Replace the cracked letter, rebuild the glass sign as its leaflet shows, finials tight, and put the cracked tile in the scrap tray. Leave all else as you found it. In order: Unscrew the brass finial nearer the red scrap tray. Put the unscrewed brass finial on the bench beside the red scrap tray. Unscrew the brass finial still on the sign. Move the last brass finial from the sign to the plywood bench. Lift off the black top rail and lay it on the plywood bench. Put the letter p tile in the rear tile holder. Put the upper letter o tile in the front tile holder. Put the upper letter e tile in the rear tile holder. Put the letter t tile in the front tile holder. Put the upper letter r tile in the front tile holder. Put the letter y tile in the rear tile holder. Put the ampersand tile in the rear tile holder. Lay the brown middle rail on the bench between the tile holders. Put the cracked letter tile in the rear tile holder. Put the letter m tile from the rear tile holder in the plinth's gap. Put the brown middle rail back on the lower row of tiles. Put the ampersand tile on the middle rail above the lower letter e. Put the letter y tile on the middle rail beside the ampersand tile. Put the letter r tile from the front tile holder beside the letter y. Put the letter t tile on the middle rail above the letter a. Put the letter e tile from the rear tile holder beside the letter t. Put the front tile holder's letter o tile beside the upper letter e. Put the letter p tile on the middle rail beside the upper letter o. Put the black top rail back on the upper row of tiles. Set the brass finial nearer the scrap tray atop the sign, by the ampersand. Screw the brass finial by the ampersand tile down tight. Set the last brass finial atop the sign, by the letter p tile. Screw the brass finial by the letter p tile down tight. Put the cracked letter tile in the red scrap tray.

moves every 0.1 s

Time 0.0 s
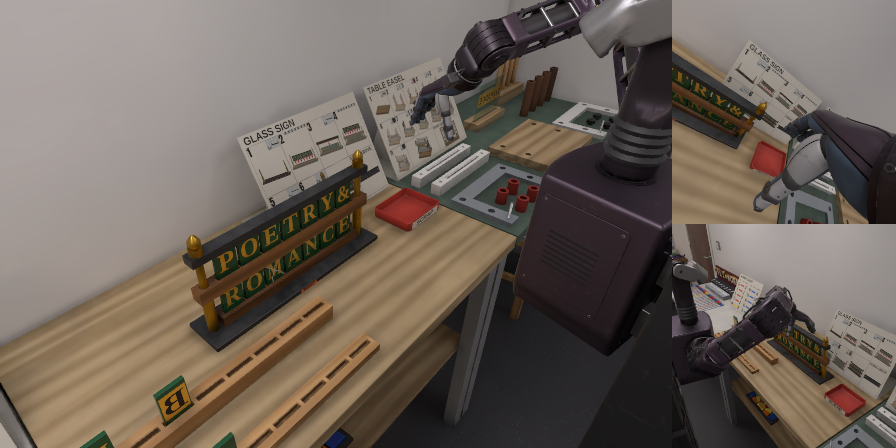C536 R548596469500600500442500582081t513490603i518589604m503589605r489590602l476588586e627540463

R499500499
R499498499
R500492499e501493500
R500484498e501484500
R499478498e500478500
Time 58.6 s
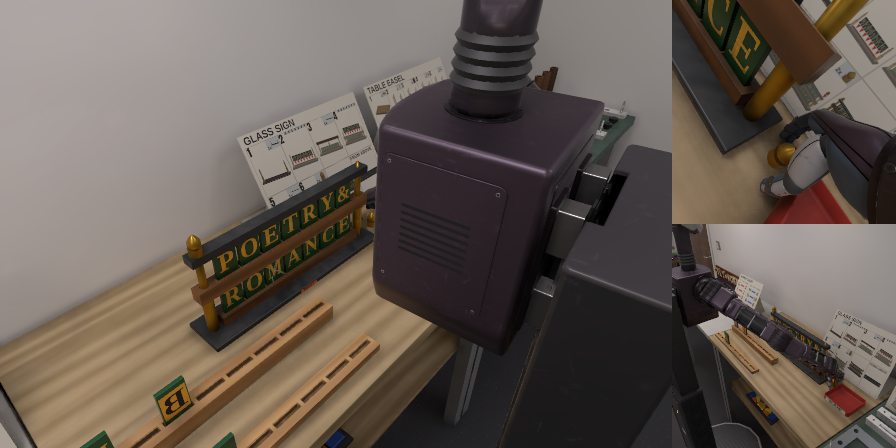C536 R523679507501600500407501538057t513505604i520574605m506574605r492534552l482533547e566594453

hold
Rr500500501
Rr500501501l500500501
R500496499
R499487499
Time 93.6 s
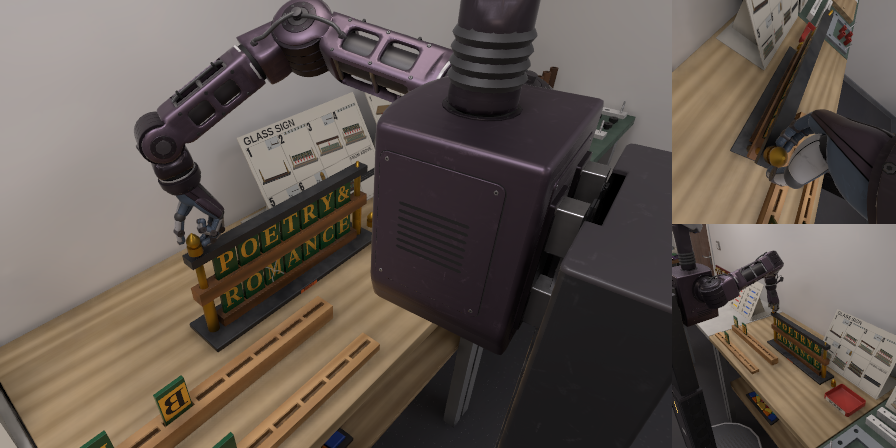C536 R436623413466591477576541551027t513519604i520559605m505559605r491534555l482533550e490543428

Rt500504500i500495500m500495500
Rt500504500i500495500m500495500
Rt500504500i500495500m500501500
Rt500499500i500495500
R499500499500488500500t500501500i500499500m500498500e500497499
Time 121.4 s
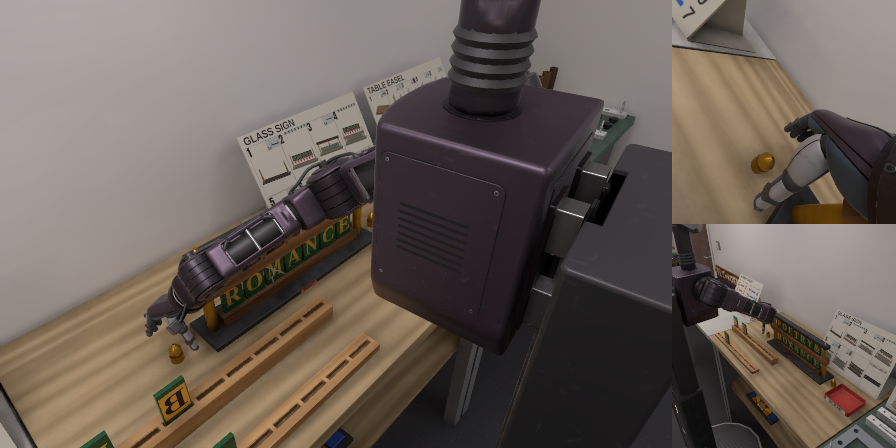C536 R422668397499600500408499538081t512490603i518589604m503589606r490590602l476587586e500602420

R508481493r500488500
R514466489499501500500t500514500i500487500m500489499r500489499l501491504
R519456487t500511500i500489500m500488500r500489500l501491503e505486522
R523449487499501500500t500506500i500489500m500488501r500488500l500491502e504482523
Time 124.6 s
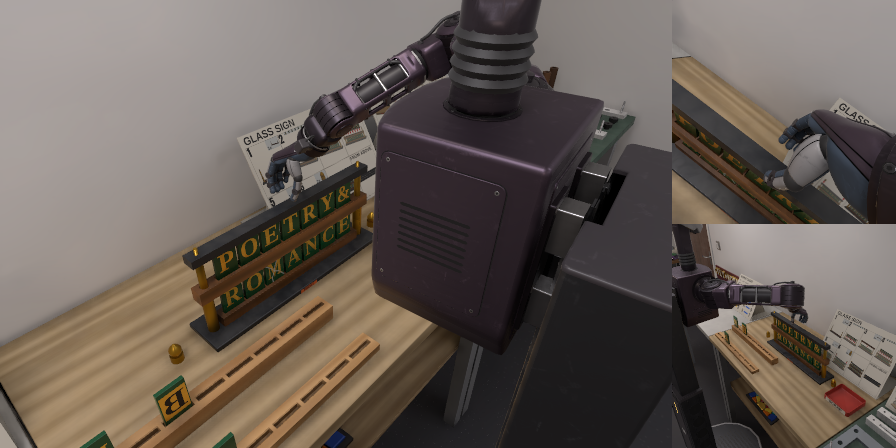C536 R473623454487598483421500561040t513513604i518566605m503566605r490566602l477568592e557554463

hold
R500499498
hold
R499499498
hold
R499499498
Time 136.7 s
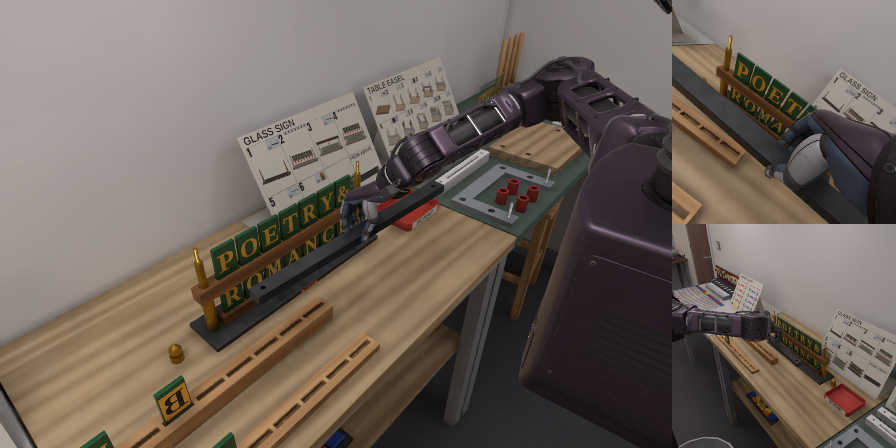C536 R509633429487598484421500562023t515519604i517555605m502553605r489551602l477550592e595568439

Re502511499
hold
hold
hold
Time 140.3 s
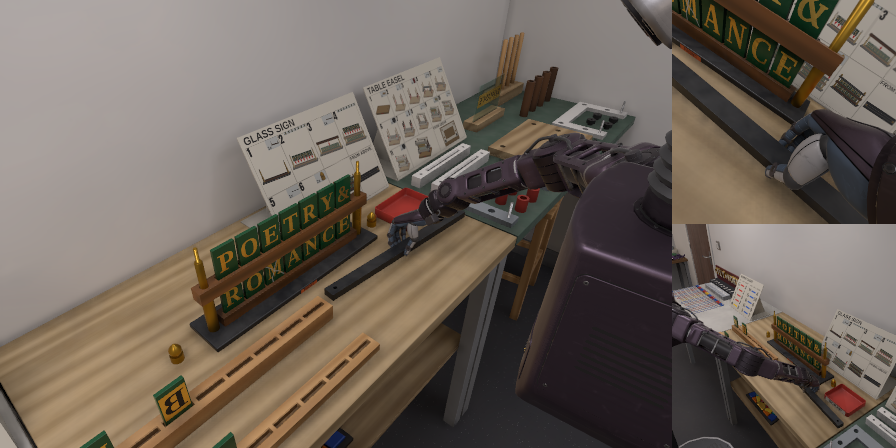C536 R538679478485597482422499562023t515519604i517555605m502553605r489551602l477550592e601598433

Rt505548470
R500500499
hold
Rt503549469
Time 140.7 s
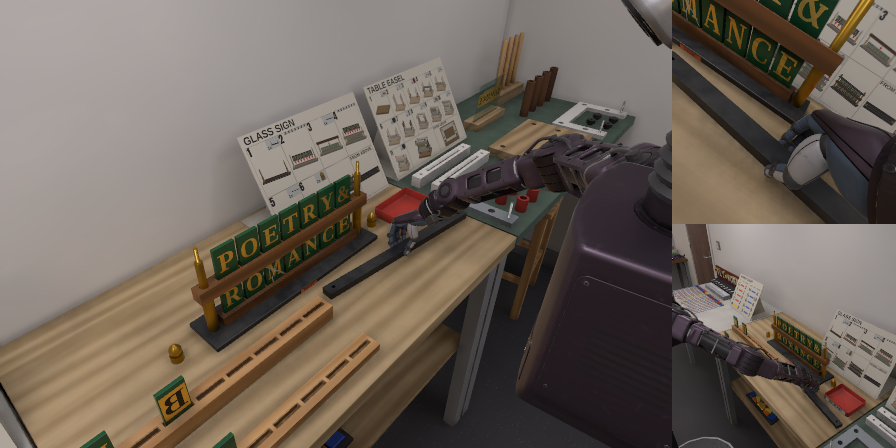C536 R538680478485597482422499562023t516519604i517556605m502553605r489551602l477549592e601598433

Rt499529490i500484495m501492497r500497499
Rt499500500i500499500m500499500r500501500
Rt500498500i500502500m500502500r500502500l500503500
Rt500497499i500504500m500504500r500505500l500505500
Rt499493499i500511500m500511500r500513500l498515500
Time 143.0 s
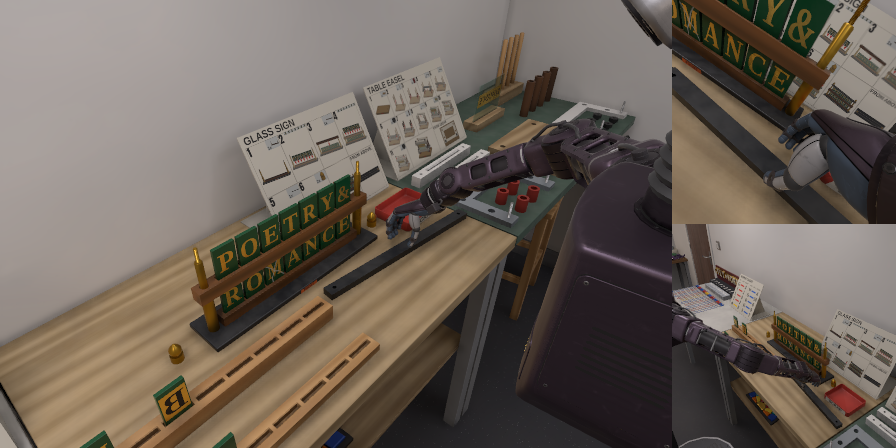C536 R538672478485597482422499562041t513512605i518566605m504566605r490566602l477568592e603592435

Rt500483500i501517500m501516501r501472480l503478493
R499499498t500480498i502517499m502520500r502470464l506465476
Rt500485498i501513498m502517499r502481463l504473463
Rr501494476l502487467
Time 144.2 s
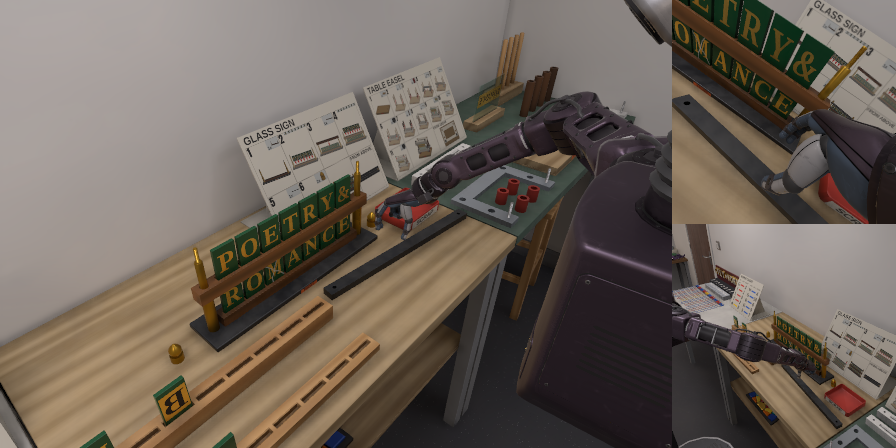C536 R530660471486598483421499562051t513509605i520572606m506573605r492534555l482533550e602579437

R465467469501501498500t500506500i500489500m500488500e494484502
R463468469502501498500t500504500i500495500m500495500e490490502
R461468469503501498500t500503500i500494500m500494500e485491502
R458468468503502498500t500509498i500495499m500495499e478491502
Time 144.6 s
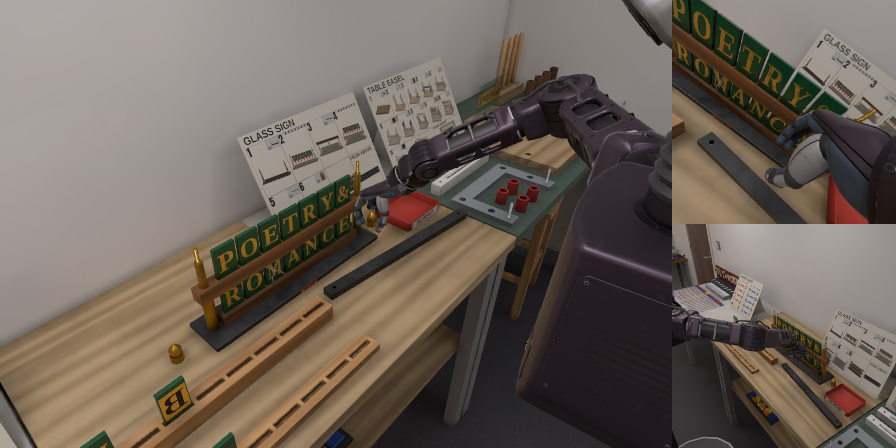C536 R515647459488598487422499563033t513517605i520562606m506563606r492534555l482533550e597573438

R457471467503502498500t500501500i500497500m500497500e471492502
R456472466503501498500t500499500e465490501
R456473466503501497500t500497501e460488499
R455474467503501497500e456487496
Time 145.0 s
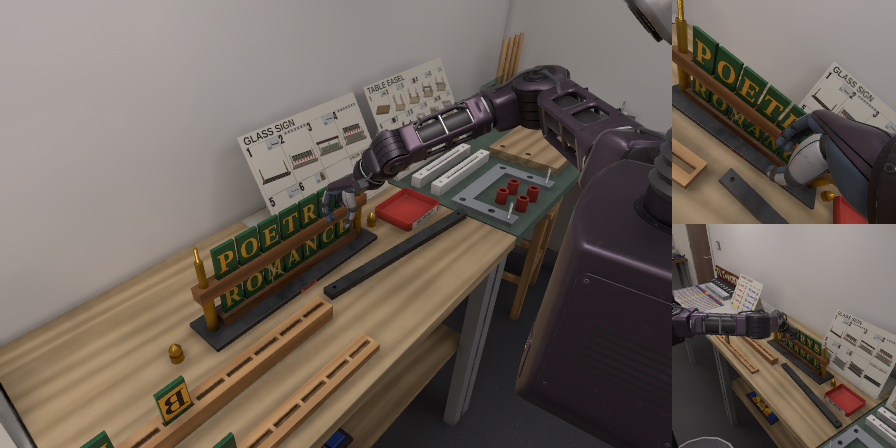C536 R498636446491599491424499565028t513519604i520560606m506560605r492534555l482533550e584569439

R454475467503501497500e451485492
R453477468503501497500
R452478468503501497500
R450481469503502498500
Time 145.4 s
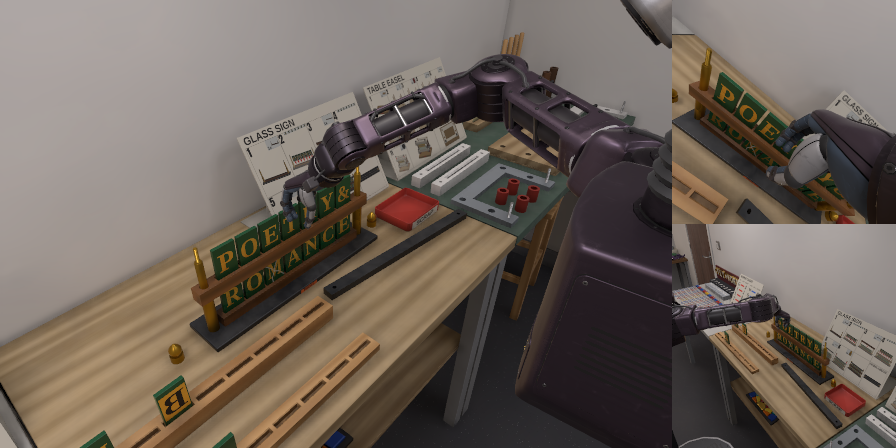C536 R479626433496600495425500566028t513519605i520559606m506560605r492534555l482533550e563564434

R450484471503501498500e448493475
R447489474503501498500e446497469
R446494477502501498500e446503464
R452504485502501499500e454510465
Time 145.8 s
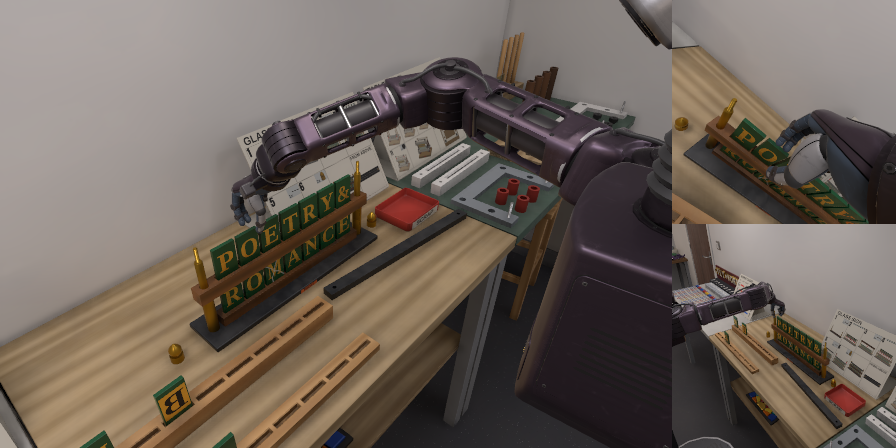C536 R458622423499600498426501567028t513519605i520559606m506560605r492534555l482533550e541563422

R459512494502500499500
R473515501
R485513504
R494508504
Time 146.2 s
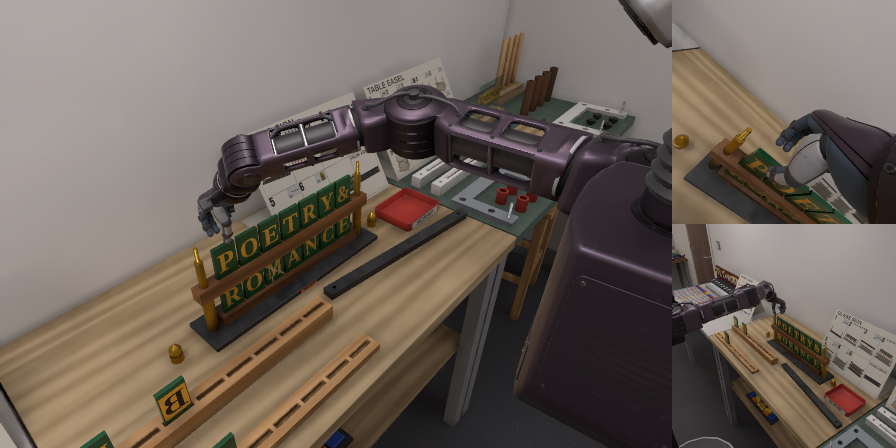C536 R445627422501600499426501567028t513519605i520559606m506560605r492534555l482533550e529569411

hold
hold
hold
hold
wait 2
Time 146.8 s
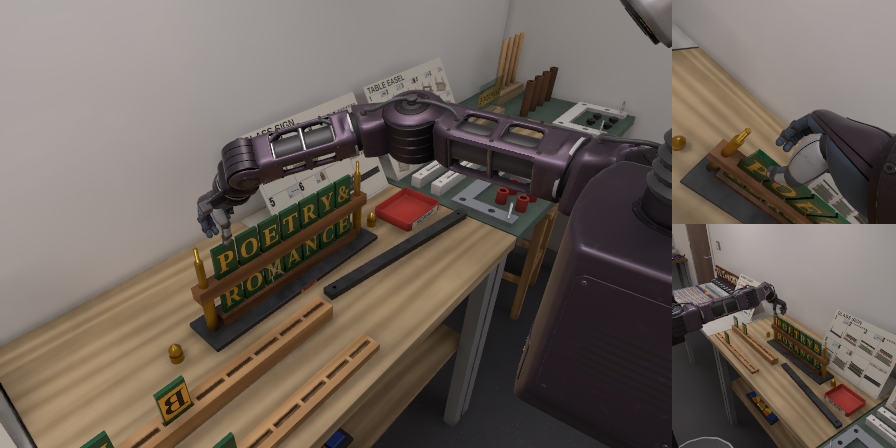C536 R445628423500600500426500567028t513519605i520559606m506560605r492534555l482533550e529570410

hold
R500505500501501500500t500506500i500494500m500494500
R500511500501502500500
R500516499t500506500i500493500m500494500
R501517498t500505500i500493500m500494500
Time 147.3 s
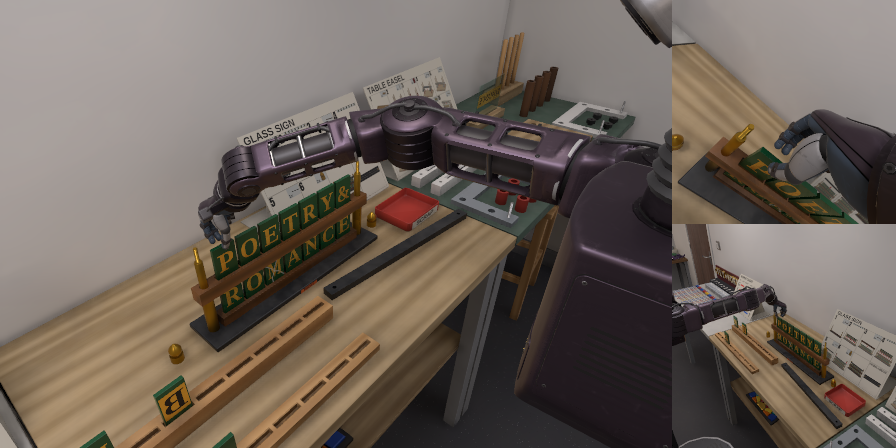C536 R445632423500600501427500569017t513524605i520554606m506554606r492534555l482533550e528573409

R501512498t500505500i500493500m500494500
Rt500505500i500493500m500494500
Rt500505500i500493500m500494500
Ri500494499m500494499
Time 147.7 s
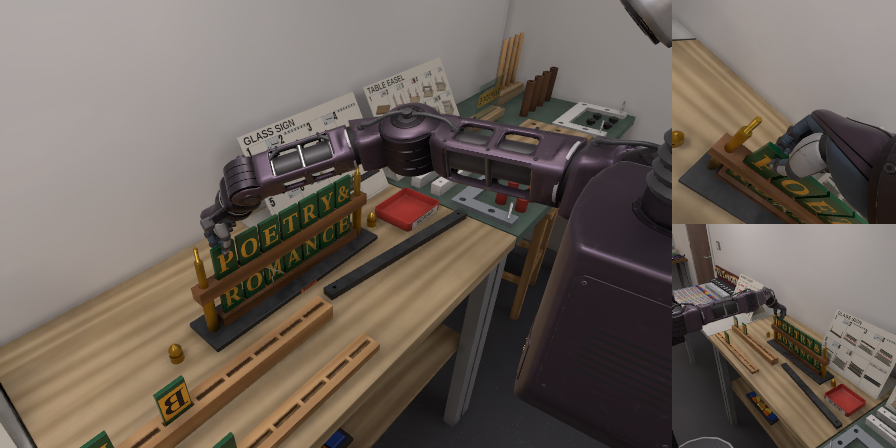C536 R445635423500600501427500569006t513529605i520547606m506547606r492534555l482533550e528575409

Rt500504499i500496499m500498499
Rt501509497i499496498m499498498r500500499l501500499
Rt501514495i498494498m499497498r500500497l501500498
Ri498494497
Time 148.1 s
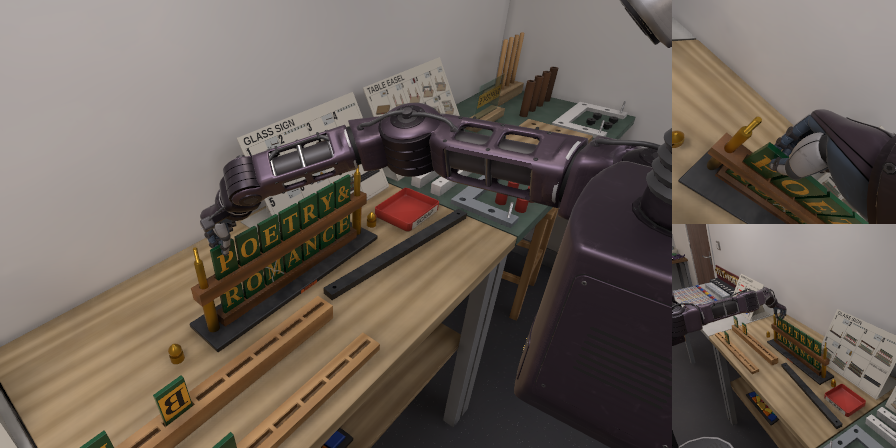C536 R445635423500600501427500569004t513529605i521546606m505546605r492534554l482533549e528575409

Rt501513496i498492497m500494498l501500498
Rm500494497r500500498l500500498
Rr500500498
R500495499
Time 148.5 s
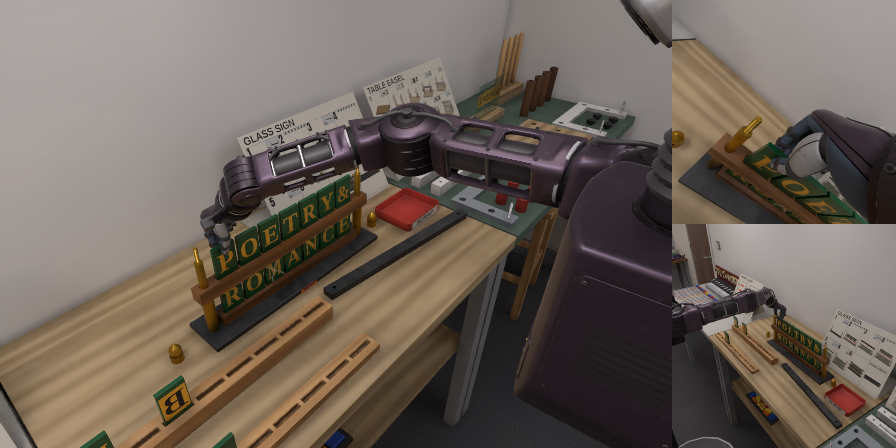C536 R445635423500600501427500569003t513529605i520545606m506546605r492534552l482533547e528575409

R500487499m499495498r500500498l500500498
R502482497
R505482494
R509486484r500501498l500501498
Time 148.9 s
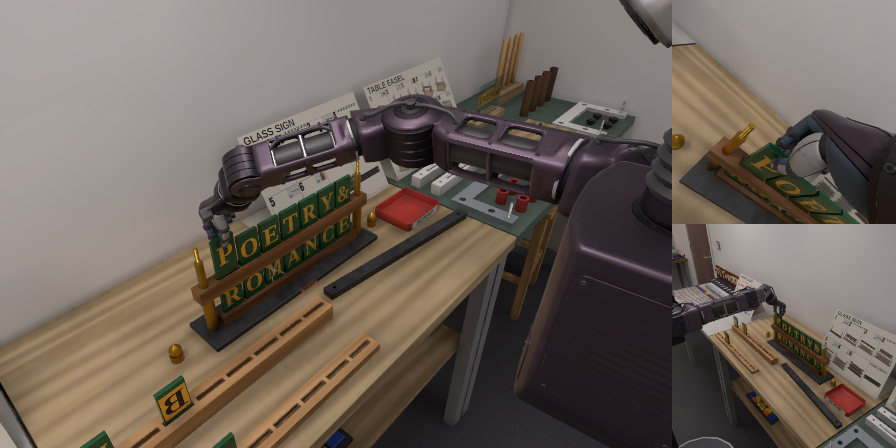C536 R445630423500600501427500569004t512530605i520545606m505546606r492534550l482533545e529571411

R514491470e507483507
R515500457
R511509448
R503517444t502513496r500501499l500501499
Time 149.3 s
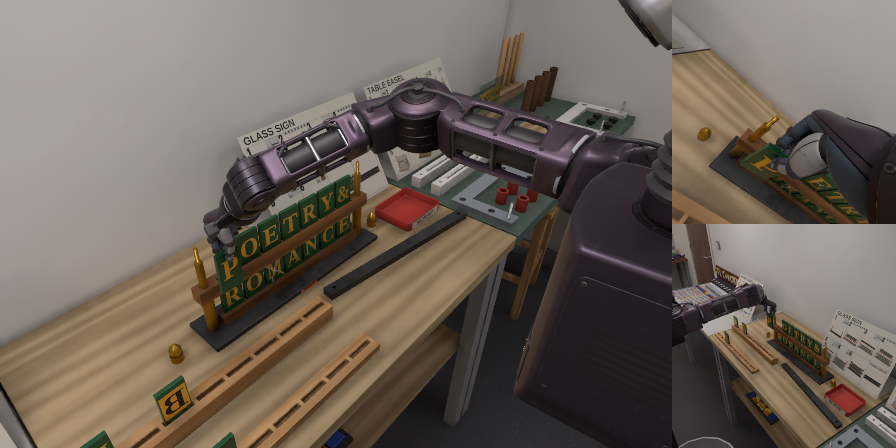C536 R450629408500600501427499569003t512530605i520545606m505546606r492535548l482534543e530567412

R496523445
R491528448
R488531450e481528468
R488530456e484537468
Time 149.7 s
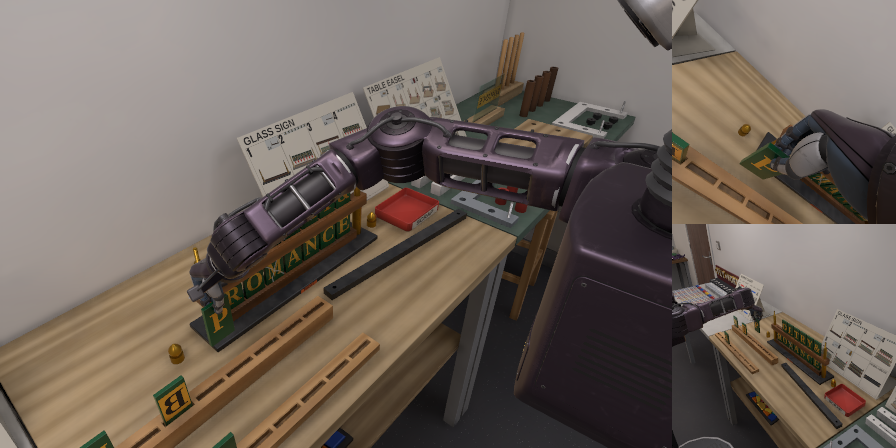C536 R447640386500600501427500569003t512530605i520545606m505546606r492536547l482535543e522575400

R489527463e489539470
R492522472e493532475
R495516481e497522482
R498509489
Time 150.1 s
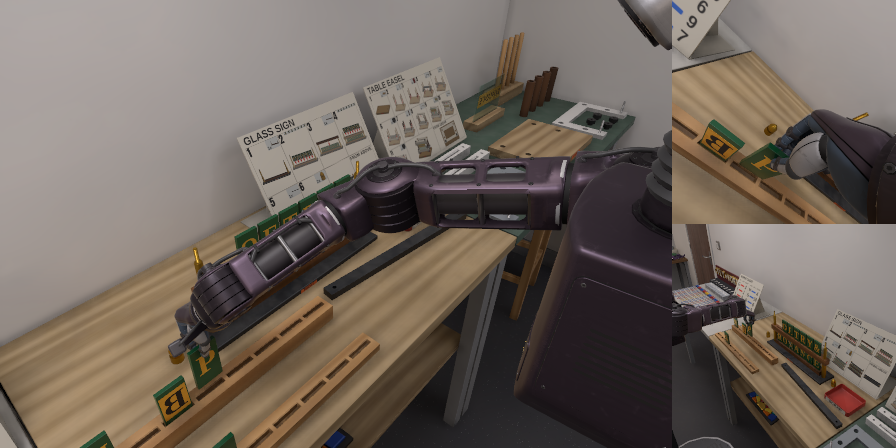C536 R444650375501600501427500569003t512530605i520545606m505546606r492536547l482535543e519588390

R500504495
hold
hold
hold
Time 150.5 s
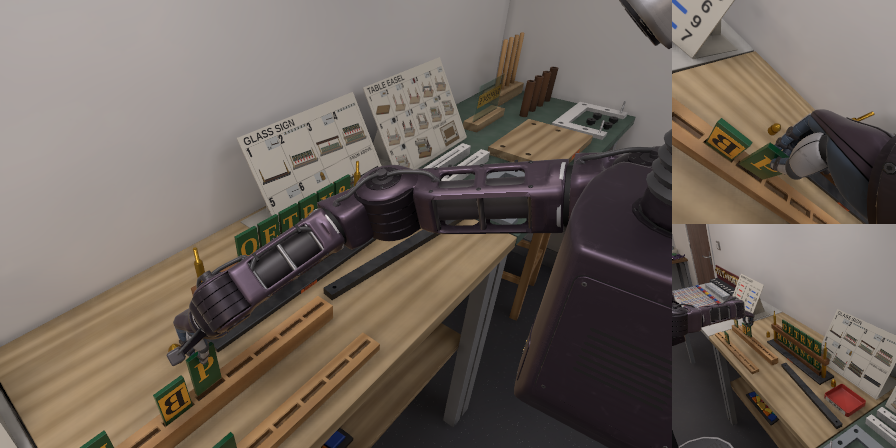C536 R443651373500600501427500569003t512530605i520545606m505546606r492536547l482535543e519589389

R501501499501501500500
R502503499502503501500e499506496
R502504499503503501500
R501503499502502501500e500508496
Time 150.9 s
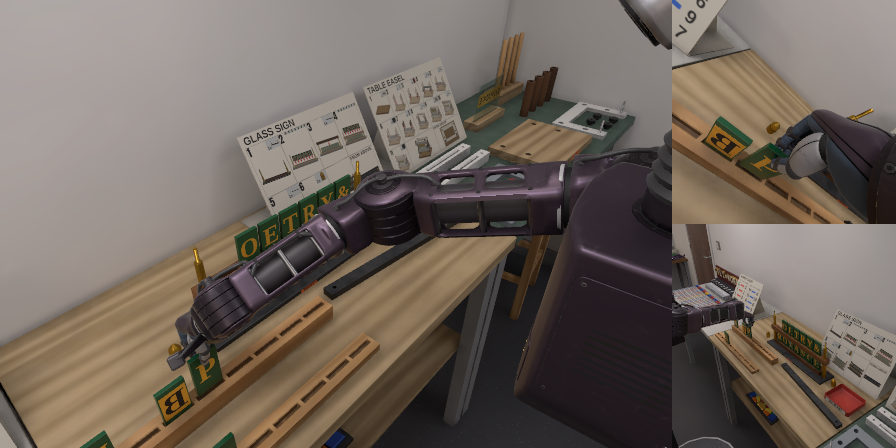C536 R444652374499600503429498571003t512530605i520545606m505546606r492536547l482535543e519591388

R501501499501501500500e500506497
Re501505499
hold
hold
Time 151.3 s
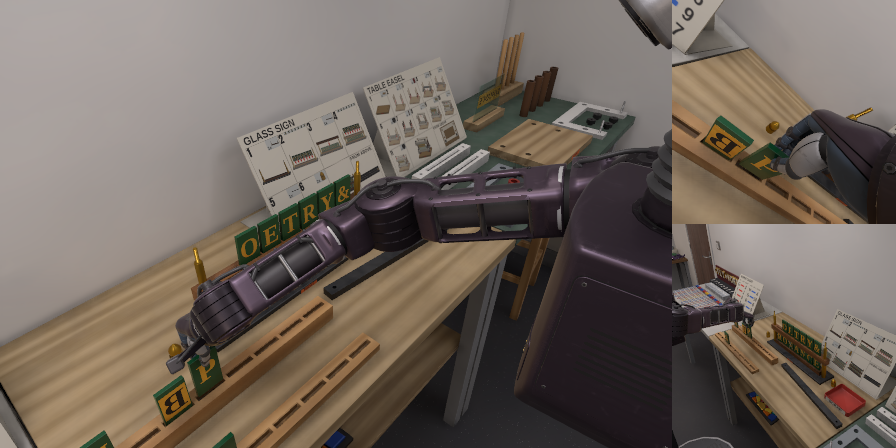C536 R444653374500600504430497571003t512530605i520545606m505546606r492536547l482535543e519593387

hold
R500501499500501500500
R500502499
R500505499
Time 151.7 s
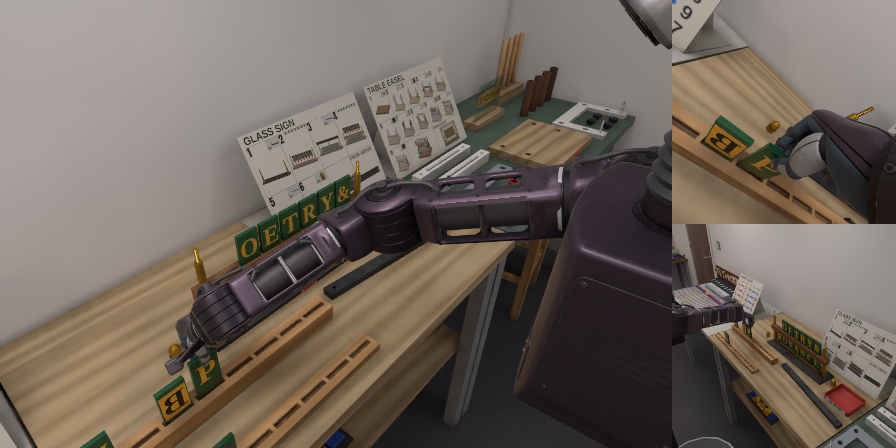C536 R444653374500600504431497572003t512530605i520545606m505546606r492536547l482535543e519593386

R501507499
R501509499e502510496
R501509499e502511496
hold
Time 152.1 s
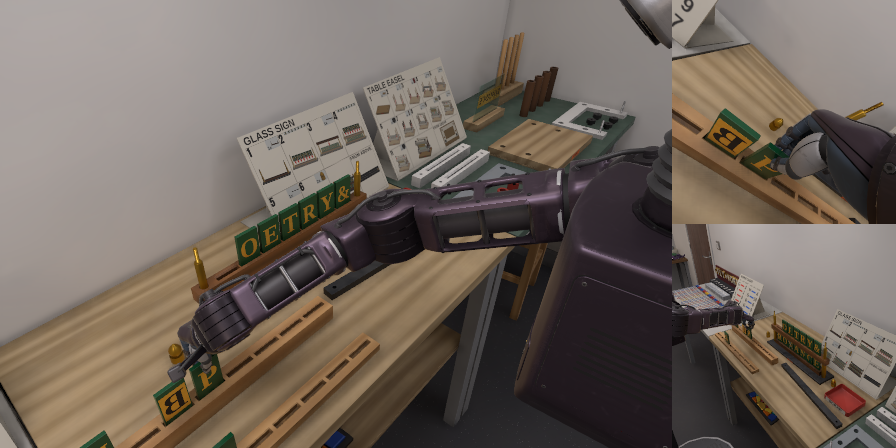C536 R444657374500600504431497572003t512530605i520545606m505546606r492536547l482535543e520597385

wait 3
Rt502507498i499496498m500497498
Rt501500500i500499500m500499500
Rt500498500i500502500m500502500
Rt500496500i500504500m500504500
Rt500491499i500513499m500511499r500500501l500500501
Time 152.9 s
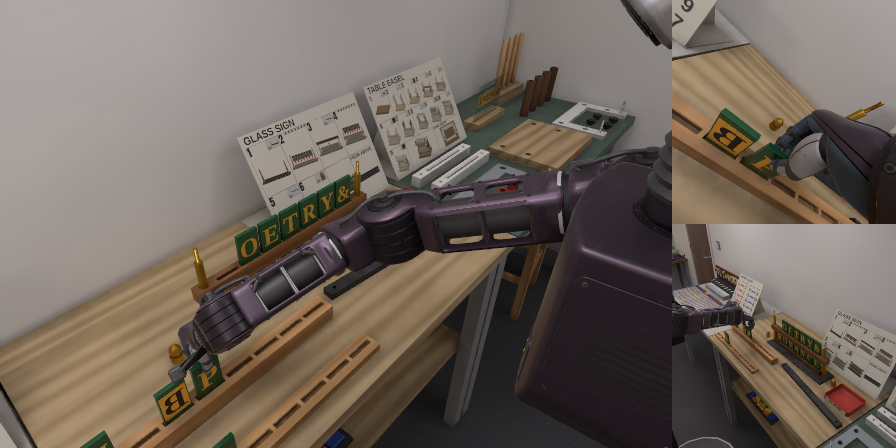C536 R444657374500600504431497572008t512527605i521547606m505548606r492536547l482535543e520597385

Rt500488499i499515499m500513500r500499504l501498502
Rt500493500i499511500m500509500r500499503l500498504
R501500499t500498500i499504500r500499505l500499503
Rl500500502
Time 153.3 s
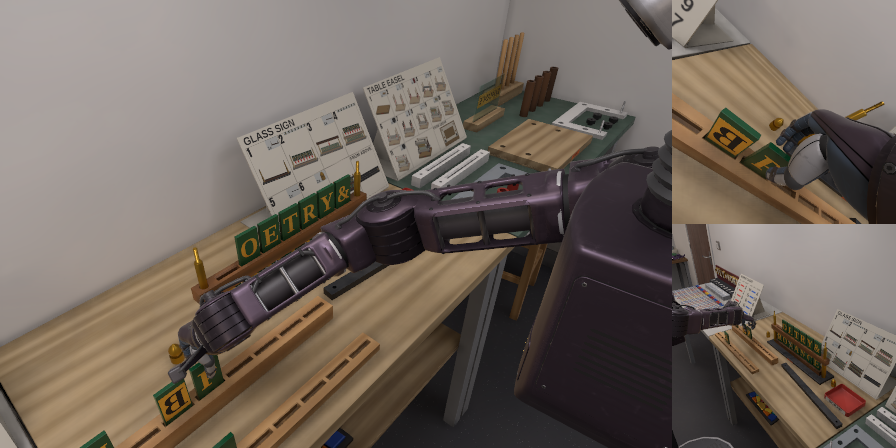C536 R444657374500600504431497572030t512518605i520561606m505560605r492534551l482533546e520597385

Ri500499500r500499504l501500504
Rr500500502
Rr500500502l500499502
R500493500l500500501
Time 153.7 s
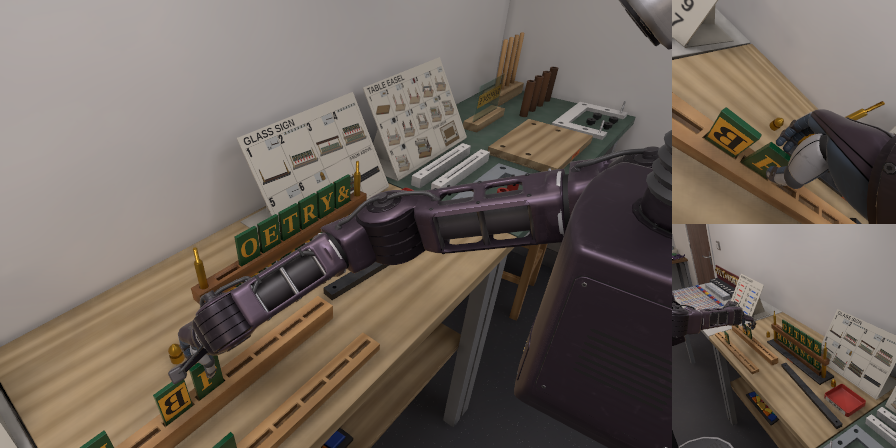C536 R444658374500600504431497572028t513519605i520560605m505560605r492534555l482533550e520597385

R501481500
R502470505
R506463514
R510461526
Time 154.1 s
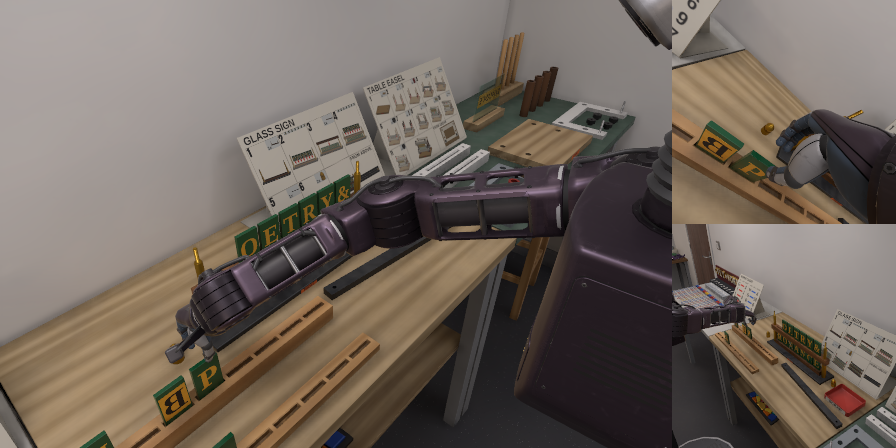C536 R444647376499600504431497572028t513519605i520560605m505560605r492534555l482533550e520592391

R513463538499499499500e512469539
R515468547e517458542
R516472551499498500500e520457540
R516476552499498500500e525469537
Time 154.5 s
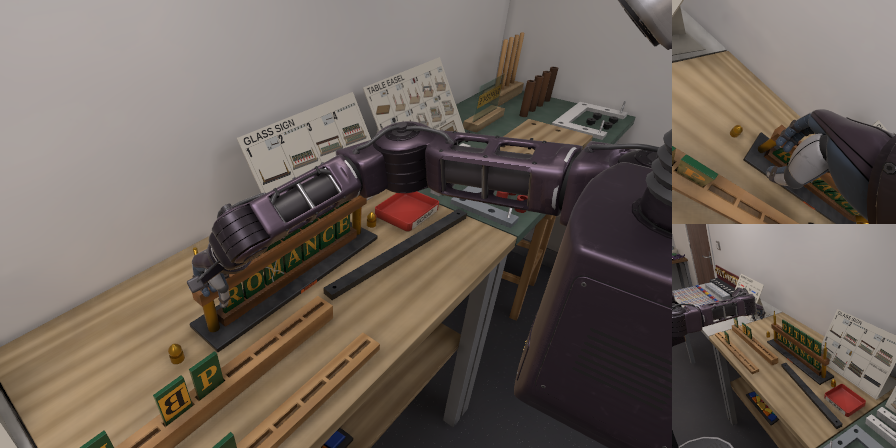C536 R450634394500600503429498571028t513519605i520560605m505560605r492534555l482533550e527578407

R515479553498498499500e526481532
R513484555e525489527
R510487556499499500500
R507493553
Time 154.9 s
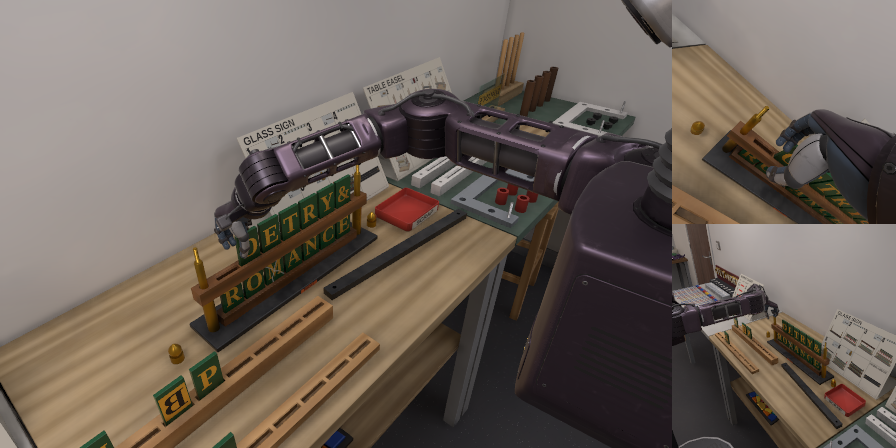C536 R455627417500600501428500569028t513519605i520560605m505560605r492534555l482533550e537572419

R502497547500499500500
R499502535500499500500
R497504523
R497504512
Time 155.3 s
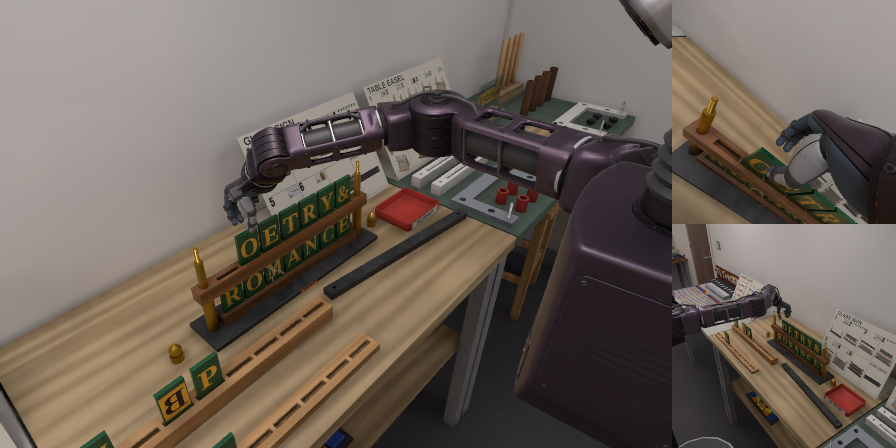C536 R455627433500600500427500568028t513519605i520560605m505560605r492534555l482533550e540574421

hold
hold
hold
hold
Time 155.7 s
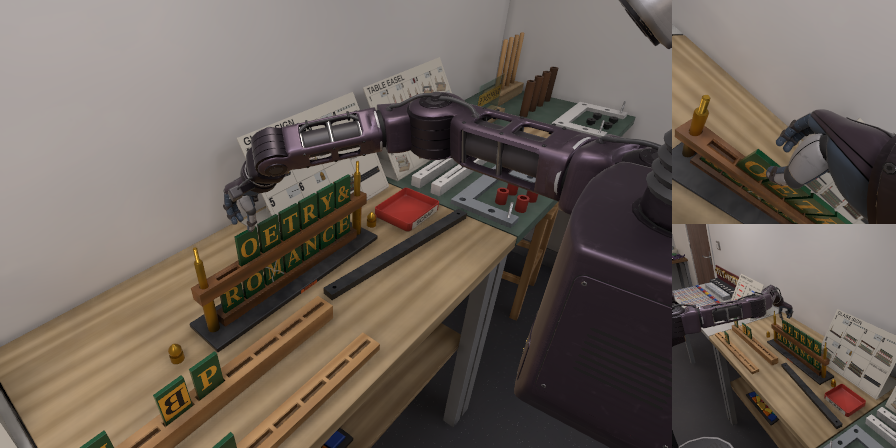C536 R454628434500600500427500568028t513519605i520560605m505560605r492534555l482533550e539574421

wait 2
R499499497
hold
R500499498
hold
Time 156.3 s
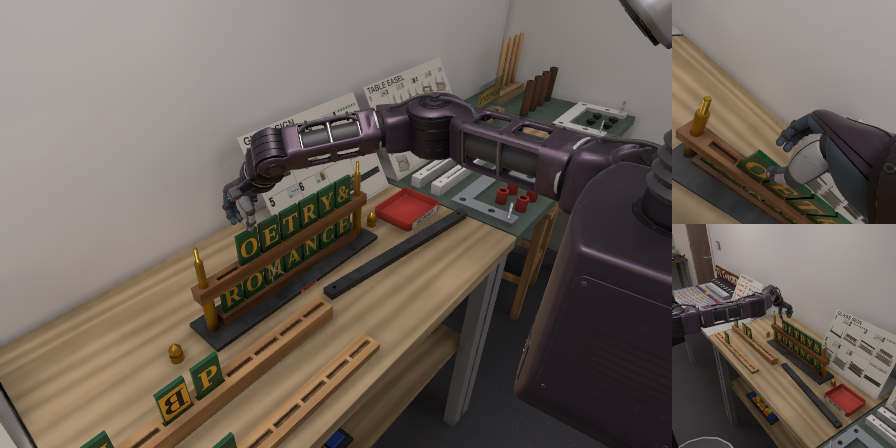C536 R454628434500600500427500568028t513519605i520560605m505560605r492534555l482533550e539574420

hold
R500505498t500505500i500494500m500495500
R500511498
R500516498t500505500i500494500m500495500
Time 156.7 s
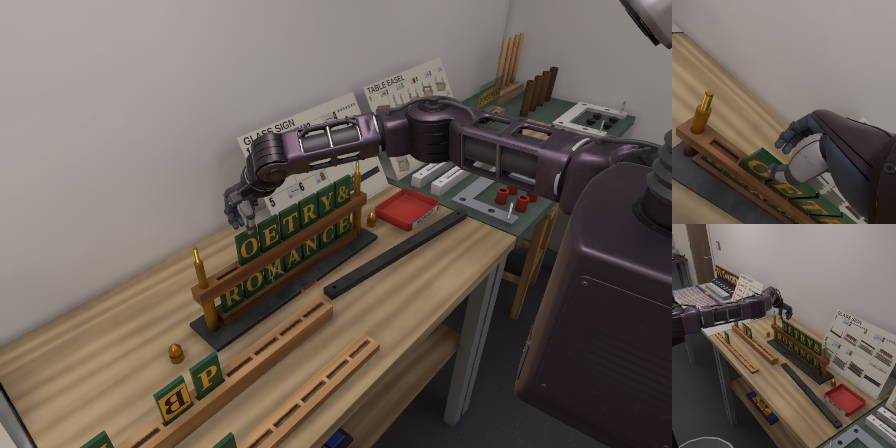C536 R454631433500600500427500568020t513523605i520555606m505556605r492534555l482533550e539576420

R500517498t500504500i500494500m500494500
R501511499t500504500i500494500m500495500
R501504499t500504500i500494500m500494500
R501500499500500500500t500505500i500494500m500494500
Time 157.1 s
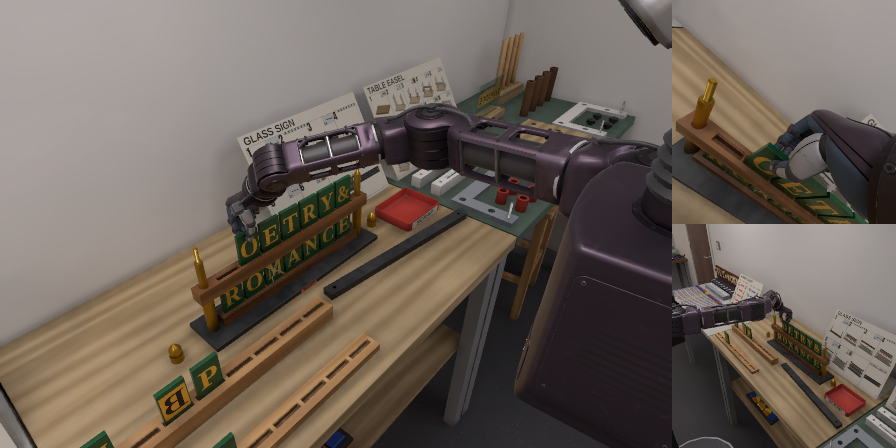C536 R454635434500600500427500568009t513527605i520548606m505549606r492534555l482533550e539578420

Rt500505500i500494500m500494500
R500499498t500505500i500494500m500494500
Rt500503499i499497499m500498499
Rt501509497i499496498m500497498r500500499l500500499
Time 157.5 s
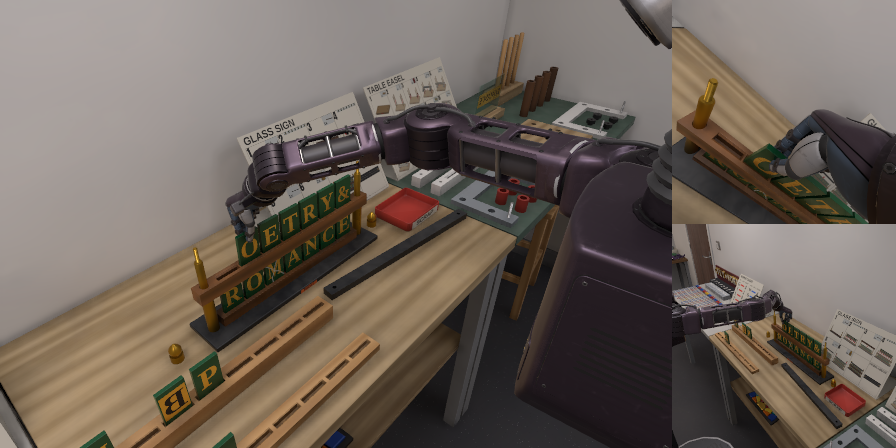C536 R454635433500600500427500568005t513527605i520544606m505545606r492534555l482533550e539578420

Rt501514495i499496498m500497497r500500497l500500498
Ri499497498l501500498
Rt501513496i499496498l501500498
Rt501512496i499496498r499500498l501500498
R500495499
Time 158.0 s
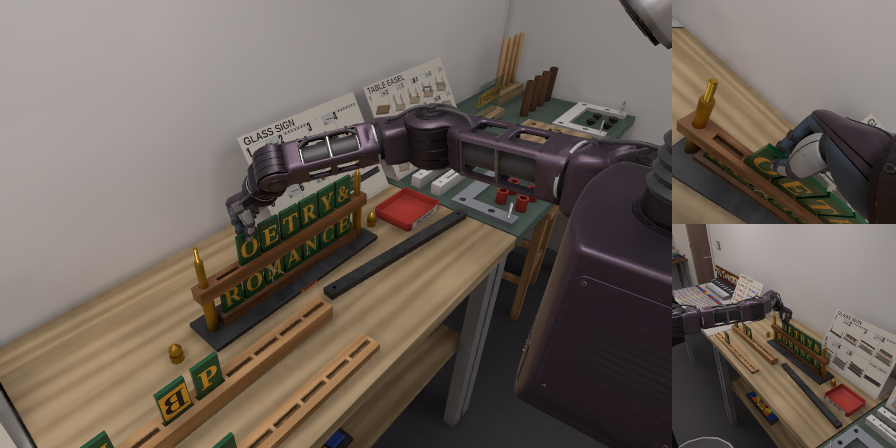C536 R454635433500600500427500568004t512528605i520544606m506545605r492534552l483533547e539578420

R500487499i499496498r500500498l500500498
R501481497
R504480493t502512496i499496498r500500498l500500498
R510486483
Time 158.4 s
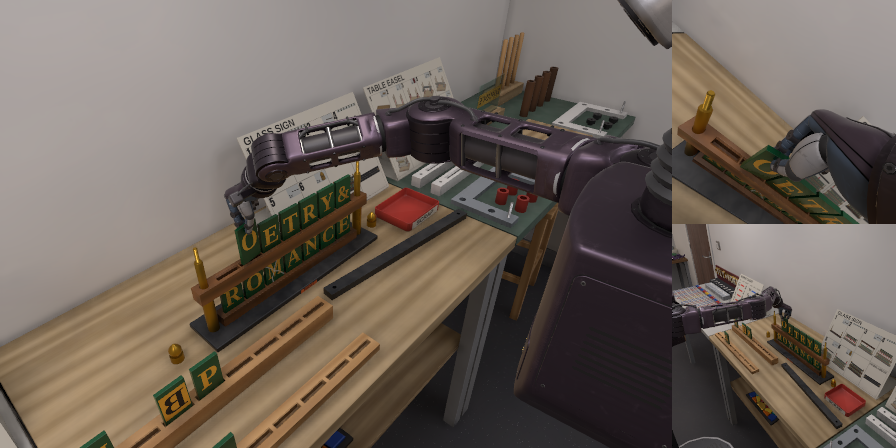C536 R455629433500600500427500568004t512528605i520543606m506546605r492534550l482533545e540575421

R517497470i499497498r500500498l500501498
R523508459
R527516452e510504507
R528520449i500497498r500501499l500501499e504501503
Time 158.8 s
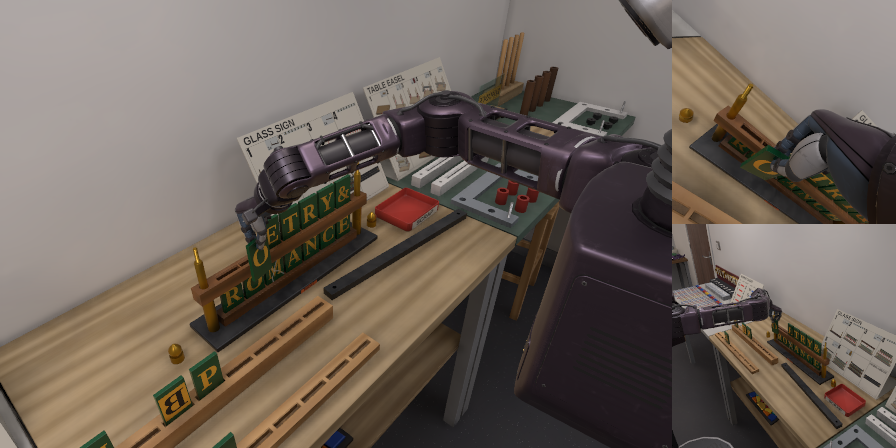C536 R463631418500600501427499568004t512528605i519543606m506546605r492534548l482534544e544575424

R528523449499499499500e498492499
R528524450e491487494
R528526451e484486489
R527527451t504512496i499497498r499501499
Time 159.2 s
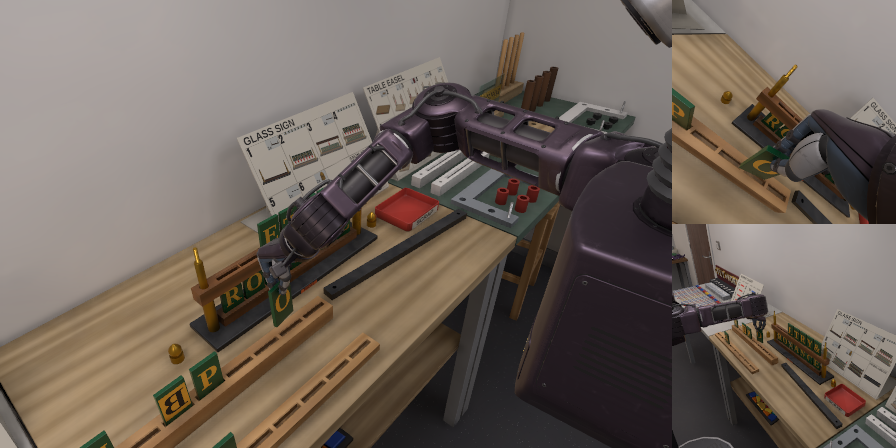C536 R475641399500600500426500568004t512528605i520543606m506546605r492535548l482535543e541572422

R527528452
R526526456e477503479
R522523462e477501478
R517518470e483507482
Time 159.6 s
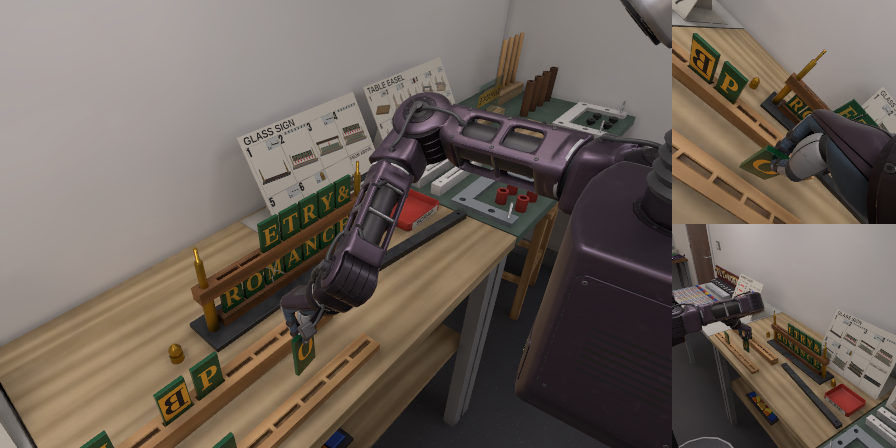C536 R485652381500600500426500568004t512528605i520543606m506546605r491535547l482535543e533574415

R512513479e491509490
R507508488e492501491
Re495499494
hold
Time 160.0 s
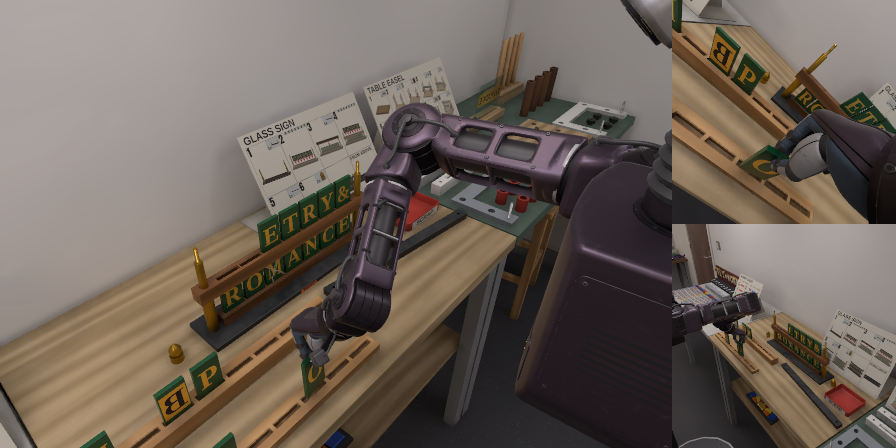C536 R488656376500600500426500568004t512528605i520543606m506546605r491535547l482535543e530576412

hold
hold
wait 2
R501500500
Rt505512496i499497498r500501500
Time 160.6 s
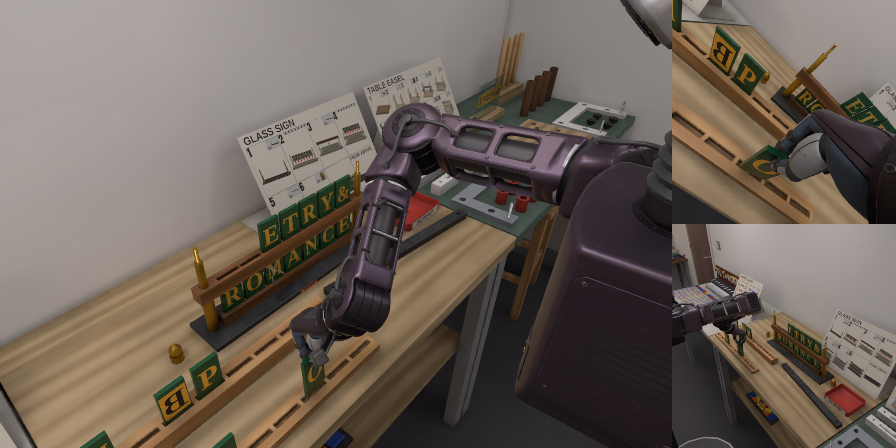C536 R488656376500600500426501568004t512528605i520543606m506546605r491535547l482535543e530576412

hold
hold
R500500499501503500500
R500502499501506501500e495501494
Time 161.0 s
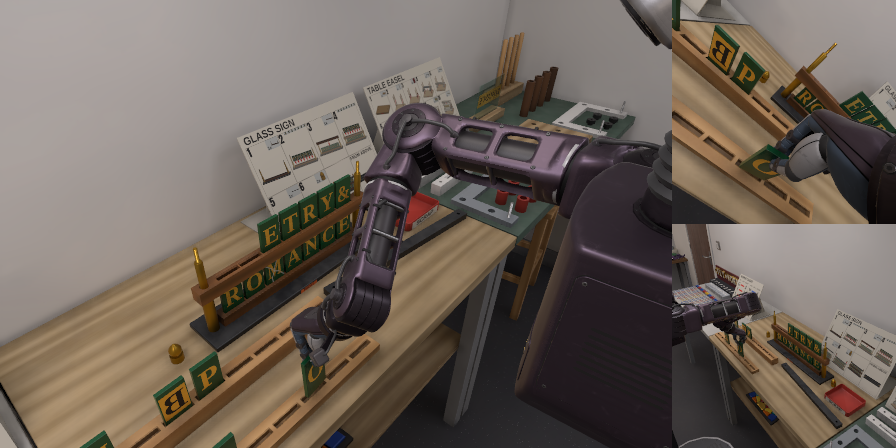C536 R488656376500600500427500569004t513528605i520543606m506546605r491536547l482535543e530576412

R500503498501508502500e492500490
R500503498501508502500e490495488
R499502499501507502500e491494489
R500501499501505501500
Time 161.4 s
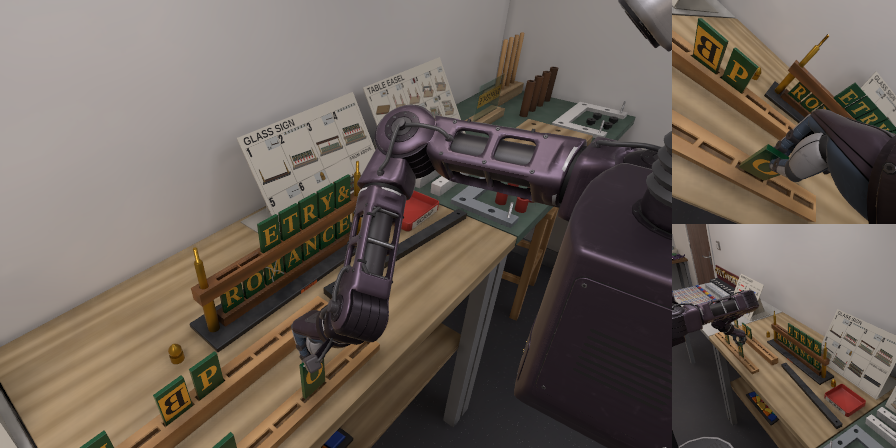C536 R488657376498600501435498576004t513528605i520543606m506546605r491536547l482535543e527575408

hold
hold
hold
R500501499501498500500
